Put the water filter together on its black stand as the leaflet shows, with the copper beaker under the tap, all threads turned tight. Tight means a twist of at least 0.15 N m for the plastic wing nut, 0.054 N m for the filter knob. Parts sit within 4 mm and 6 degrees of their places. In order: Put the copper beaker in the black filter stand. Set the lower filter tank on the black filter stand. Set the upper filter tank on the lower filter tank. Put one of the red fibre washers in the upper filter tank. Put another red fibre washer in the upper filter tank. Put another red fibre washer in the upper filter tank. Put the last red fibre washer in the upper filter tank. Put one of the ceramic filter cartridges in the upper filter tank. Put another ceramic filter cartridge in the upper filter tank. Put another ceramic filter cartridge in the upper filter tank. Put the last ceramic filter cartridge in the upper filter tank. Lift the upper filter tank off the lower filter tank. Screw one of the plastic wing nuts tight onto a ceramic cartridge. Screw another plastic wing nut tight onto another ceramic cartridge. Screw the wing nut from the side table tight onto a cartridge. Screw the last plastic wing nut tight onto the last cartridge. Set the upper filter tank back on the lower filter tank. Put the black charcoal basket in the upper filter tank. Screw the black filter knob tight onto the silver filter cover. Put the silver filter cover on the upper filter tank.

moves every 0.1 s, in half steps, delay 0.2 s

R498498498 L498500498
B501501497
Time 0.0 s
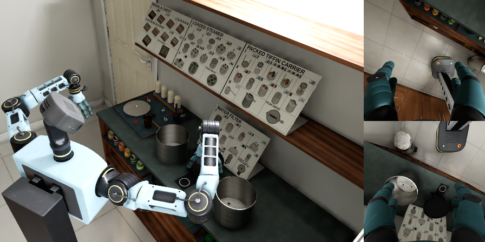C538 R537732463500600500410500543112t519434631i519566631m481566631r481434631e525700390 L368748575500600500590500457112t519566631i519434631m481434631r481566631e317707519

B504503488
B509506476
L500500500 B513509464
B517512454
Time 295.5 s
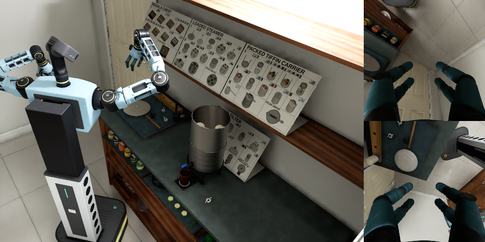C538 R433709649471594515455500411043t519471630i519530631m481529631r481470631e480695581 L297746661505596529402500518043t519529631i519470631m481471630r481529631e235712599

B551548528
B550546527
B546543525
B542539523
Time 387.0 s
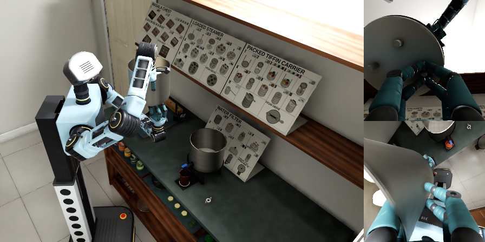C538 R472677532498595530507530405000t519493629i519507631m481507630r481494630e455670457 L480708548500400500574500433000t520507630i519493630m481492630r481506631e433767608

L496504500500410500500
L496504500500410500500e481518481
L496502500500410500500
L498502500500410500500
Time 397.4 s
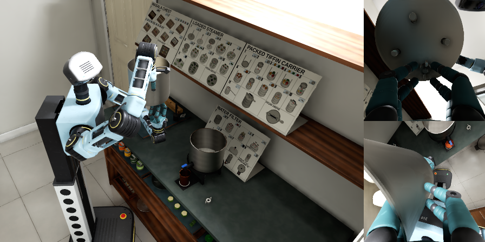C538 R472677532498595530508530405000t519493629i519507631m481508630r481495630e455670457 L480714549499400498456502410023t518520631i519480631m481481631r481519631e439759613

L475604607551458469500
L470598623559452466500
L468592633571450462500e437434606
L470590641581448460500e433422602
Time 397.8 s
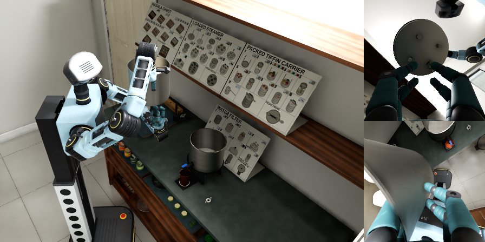C538 R472677532498595530508530405000t519493629i519507631m481508630r481495630e455670457 L477731562489404474476528407023t518520631i519480631m481481631r481519631e432758624

L474582643589448457500e433414592
L482576646593448453500e434414578
L492566652597448449500e438412564
L504562658604450445500
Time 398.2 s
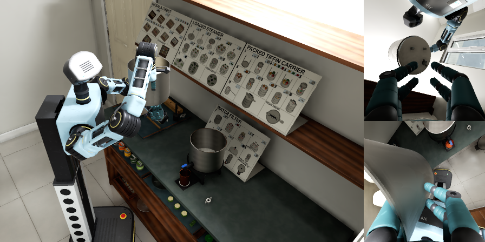C538 R472677532498595530508530405000t519493629i519507631m481508630r481495630e455670457 L473747585485430430513569429023t518520631i519480631m481481631r481519631e421746642

L512566656612456441500
L518576649616464443500
L520590633617480451500
L519602617617492463500
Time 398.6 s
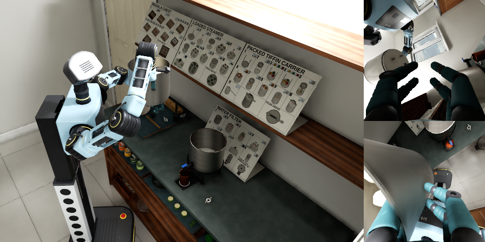C538 R472677533498595530508530405000t519493629i519507631m481508630r481495630e455670457 L474760611496487401551585487023t518520631i519480631m481481631r481519631e410731652

L517612607621506477500
L515616604624516488500
L519602609626522494500
L527582613622522495500
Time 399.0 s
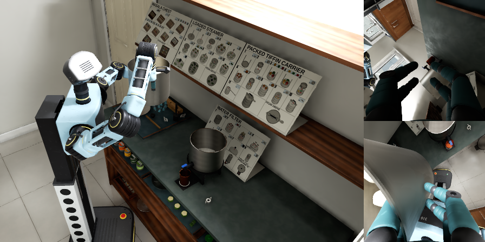C538 R472677532498595530508530405000t519493629i519507631m481508630r481495630e455670457 L477780631503552415566563541023t518520631i519480631m481481631r481519631e406724654

L535562613616522493500
L539550607604520491500
L536544585582516490500
L528542559558512492500
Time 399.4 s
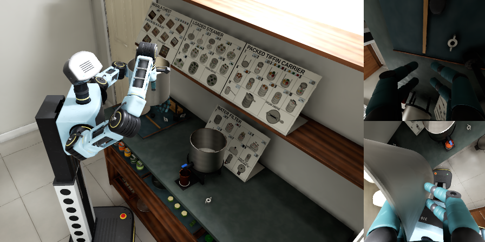C538 R472677532498595530508530405000t519493629i519507631m481508630r481495630e455670457 L481795652497594467574524563023t518520631i519480631m481481631r481519631e409723653

L515538530534508495500
L506534510
hold
L498510496
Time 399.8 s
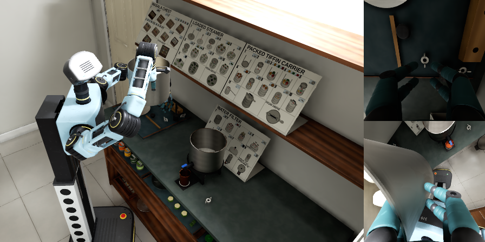C538 R472677532498595530508530405000t519493629i519507631m481508630r481495630e455670457 L486803663499600499579501562023t518520631i519480631m481481631r481519631e413725652

hold
hold
hold
hold
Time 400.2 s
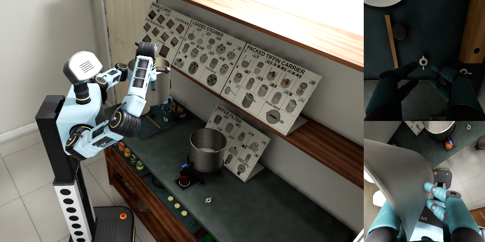C538 R472677532498595530508530405000t519493629i519507631m481508630r481495630e455670457 L486805663500600500579500561023t518520631i519480631m481481631r481519631e413726652

hold
L498496496
L498494494
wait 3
L496512498t500496500i500504500m500504500r500496500
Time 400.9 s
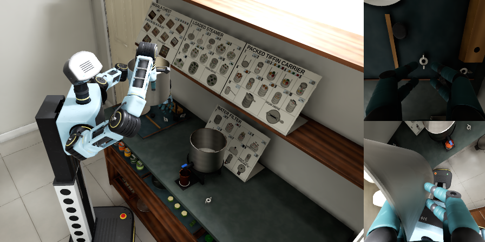C538 R472677532498595530508530405000t519493629i519507631m481508630r481495630e455670457 L486805663500600500579500561023t518520631i519480631m481481631r481519631e413726652

L496528498t500496499i500507498m500506498r500494498
L496550496t500497500i500504500m500503500r500497500
L496562494t500495499i500509497m500507498r500492498
L496564496t500501501i500500501m500498501r500501501e524520487
L496556496t500495498i500509497m500508497r500492497
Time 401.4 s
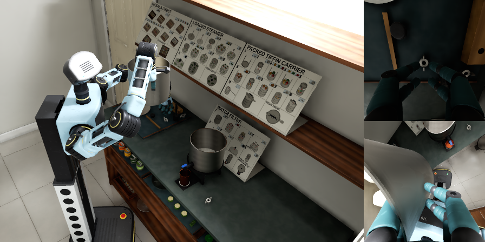C538 R472677532498595530508530405000t519493629i519507631m481508630r481495630e455670457 L486809663500600500579500561015t518516630i519485631m481485630r481515630e414727651

L496540498t500501500i500496501m500498501r500503501
L496526496t500501501
L496512498
Li500497501
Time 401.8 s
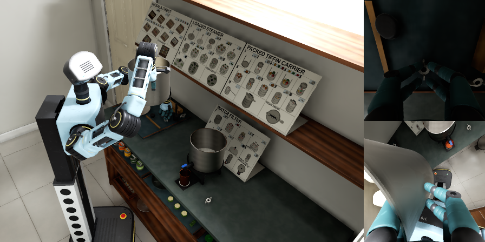C538 R472677532498595530508530405000t519493629i519507631m481508630r481495630e455670457 L486820662500600500579500561007t518513630i519490629m481488629r481511629e418730649

hold
hold
Lt500494499i500505500m500504500r500496500
hold
Lt500494500i500505500r500495500
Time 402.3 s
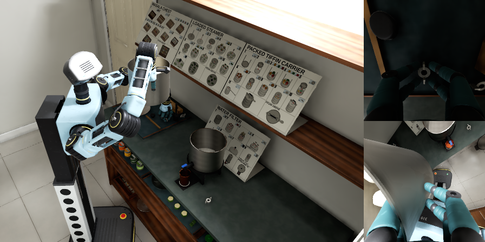C538 R472677532498595530508530405000t519493629i519507631m481508630r481495630e455670457 L486822662500600500579500561015t518516632i519484631m481485631r481515631e418731649

Lt500495500i500505500m500504500r500495500
Lt500496500i500505500m500504500r500496500
Lt500495500i500505500m500504500r500495500
Lt500500499i500500499m500504500r500495500
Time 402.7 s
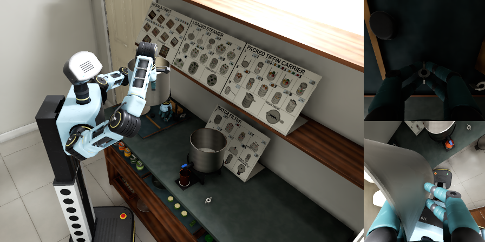C538 R472677532498595530508530405000t519493629i519507631m481508630r481495630e455670457 L486821662500600500579500561002t518508631i519490631m481490631r481510631e418731649

Lt500496498i500506497m500504498r500496498
Lt500491495i500515492m500513493r500487493
Lt500485493i500523488m500521488r500480488
Lt500484492i500524487m500522487r500478487
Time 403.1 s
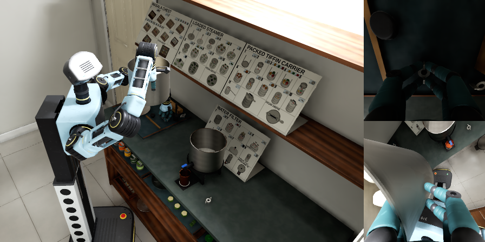C538 R472677532498595530508530405000t519493629i519507631m481508630r481495630e455670457 L486821662500600500579500561001t518507631i519491631m481491631r481508631e418731649

Lt500485492m500521488
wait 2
L496488496
L496474496
L496452492498498502500
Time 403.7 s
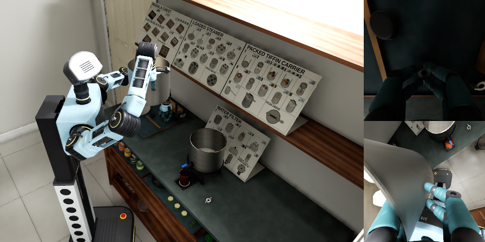C538 R472677532498595530508530405000t519493629i519507631m481508630r481495630e455670457 L486821662500600500579500561000t518506630i519492631m481492630r481507630e418731649

L492436484494494506500
L487428458483484518500
L480430429471474529500
L475434397457460547500
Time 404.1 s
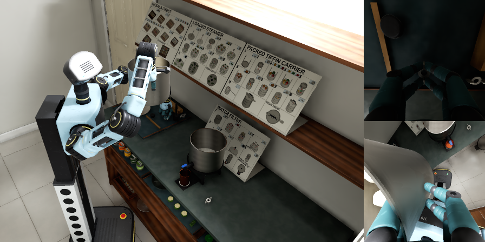C538 R472677532498595530508530405000t519493629i519507631m481508630r481495630e455670457 L485815662499600499578501562000t518506630i519492631m481492630r481507630e416729650

L470436373446450559500
L470426359440444566500
L472412357438440568500
L474396363438436572500
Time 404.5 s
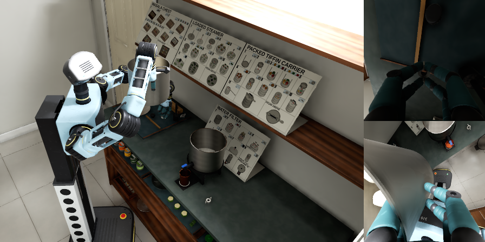C538 R472677532498595530508530405000t519493629i519507631m481508630r481495630e455670457 L482804647480595477561531573000t518506630i519492631m481492630r481507630e420728649

L472388367438432576500
L468390371440430580500
L464398373442428586500
L460412373443432594500
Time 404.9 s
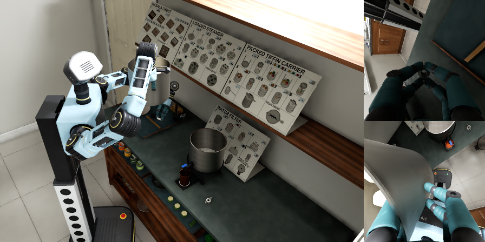C538 R472677532498595530508530405000t519493629i519507631m481508630r481495630e455670457 L477788623463568436513572569000t518506630i519492631m481492630r481507630e424730647

L454420369445438604500
L448426356445450616500
L444428346444462626500
L442428344446482629500e474506505
